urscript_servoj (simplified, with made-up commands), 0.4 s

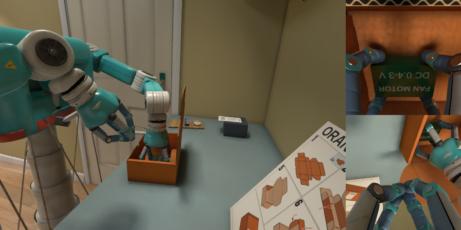R joints 46 61 -34 129 69 -73 14, 440 -179 201, 42 45 -79, 43 67 61, 0, tips 0 -5 122, 9 0 123, 0 6 124, -9 0 124. L joints 71 9 -67 67 68 -88 27, 464 -19 31, -1 0 -100, -75 66 1, 63, tips 0 39 123, 38 0 123, 0 -38 123, -38 0 123. Torso joints 445. Base. Camera 605 -529 373, -16 94 -30, 98 18 2
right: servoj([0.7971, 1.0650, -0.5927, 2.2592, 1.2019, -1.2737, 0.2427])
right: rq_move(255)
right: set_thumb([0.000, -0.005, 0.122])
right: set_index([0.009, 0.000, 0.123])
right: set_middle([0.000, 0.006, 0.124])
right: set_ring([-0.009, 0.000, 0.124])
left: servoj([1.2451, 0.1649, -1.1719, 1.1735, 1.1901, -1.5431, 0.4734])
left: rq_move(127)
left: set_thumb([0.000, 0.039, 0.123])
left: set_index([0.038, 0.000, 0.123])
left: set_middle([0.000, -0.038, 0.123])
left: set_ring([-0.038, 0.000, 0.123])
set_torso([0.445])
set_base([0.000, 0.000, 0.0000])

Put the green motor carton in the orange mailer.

right: set_thumb([0.000, -0.002, 0.121])
right: set_index([0.003, 0.000, 0.121])
right: set_middle([0.000, -0.001, 0.120])
right: set_ring([-0.003, 0.000, 0.121])
left: servoj([1.2286, 0.1579, -1.1823, 1.1582, 1.1756, -1.5217, 0.4648])
left: rq_move(156)
left: set_thumb([0.000, 0.032, 0.121])
left: set_index([0.028, 0.000, 0.121])
left: set_middle([0.000, -0.028, 0.121])
left: set_ring([-0.028, 0.000, 0.121])
set_base([0.000, 0.000, 0.0003])
